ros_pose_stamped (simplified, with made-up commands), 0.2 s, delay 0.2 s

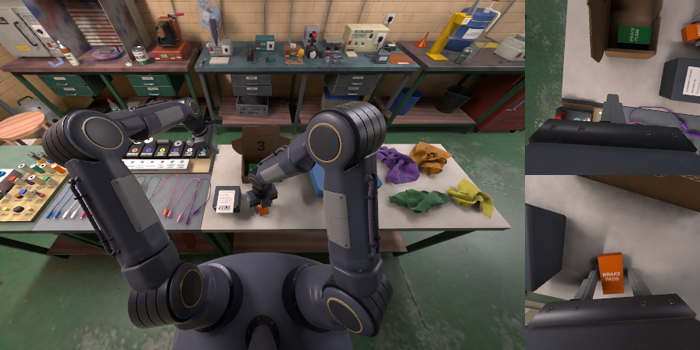R 370 4 16, 0 0 -100, 37 -93 0, 55. L 581 205 130, 7 -26 -96, -100 -4 -7, 0. Base. Head 0 54. Camera 46 1 690, 59 0 -81, 0 -100 0
right_pose: {position: {x: 0.3701, y: 0.0035, z: 0.0158}, orientation: {x: -0.982, y: -0.187, z: 0.000, w: 0.001}}
right_gripper: {position: 0.0552}
left_pose: {position: {x: 0.5812, y: 0.2052, z: 0.1301}, orientation: {x: 0.713, y: -0.688, z: 0.116, w: 0.067}}
left_gripper: {position: 0.0000}
base: {forward: 0.0000, left: 0.0000, turn_left: 0.000}
head: {pan: 0.001, tilt: 0.943}

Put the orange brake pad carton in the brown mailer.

right_pose: {position: {x: 0.3706, y: 0.0036, z: 0.0153}, orientation: {x: -0.982, y: -0.187, z: 0.001, w: 0.001}}
right_gripper: {position: 0.0322}
left_pose: {position: {x: 0.5814, y: 0.2052, z: 0.1299}, orientation: {x: 0.713, y: -0.688, z: 0.116, w: 0.067}}
base: {forward: 0.0001, left: 0.0000, turn_left: 0.000}
head: {pan: -0.001, tilt: 0.943}
